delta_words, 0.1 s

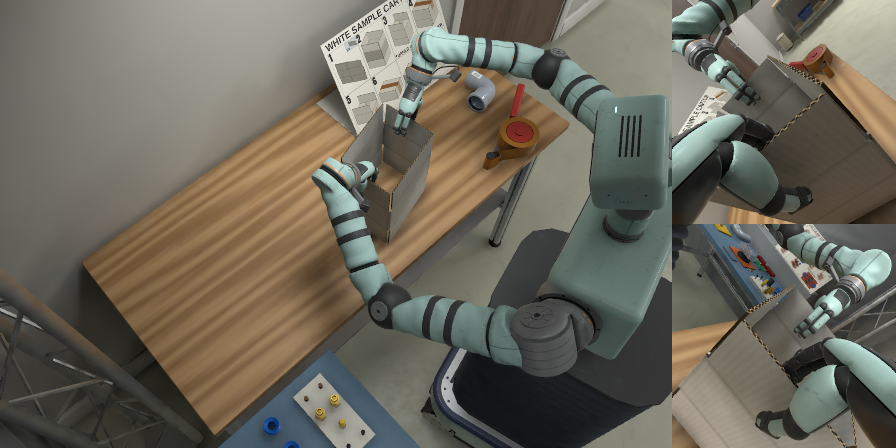R 135 1202 959, -5 100 -8, -54 -9 -84, 35, tips 13 15 104, 18 63 105, 3 63 105. L 28 1219 790, 5 100 7, -54 8 -84, 35, tips 13 -15 104, 18 -63 105, 3 -63 105. Base. Camera 1419, -3 87 49, 100 4 0

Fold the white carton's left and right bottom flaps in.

R right 1 up 8 near 1 tipnear 6 tipleft 5 close 1t500500500i500500500m499500500 L right 1 up 11 away 1 tipaway 7 tipright 5t500500500i500500500m499500500 B500500500
